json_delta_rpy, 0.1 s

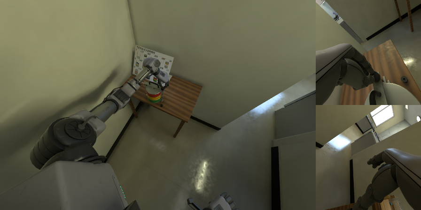R 364 -266 156, 26 -40 -88, 96 2 27, 96, tips 15 -12 123, 26 105 124, 5 106 125, -16 106 122, -40 102 103. L 551 494 210, 1 0 -100, -64 77 0, 6, tips 15 -38 124, 21 -58 126, 5 -60 126, -11 -40 66, -27 -38 59. Base. Head 55 60. Camera 199 55 883, 28 41 -87, 82 -57 0

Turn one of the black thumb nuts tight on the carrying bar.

{"left": {"position": {"x": -0.6, "y": 0.3, "z": 2.0}, "rotation": {"roll": 0.0, "pitch": 0.0, "yaw": 7.0}, "grip": 0.09, "thumb": {"thumb_x": 0.9, "thumb_y": 1.1, "thumb_z": 0.9}}}
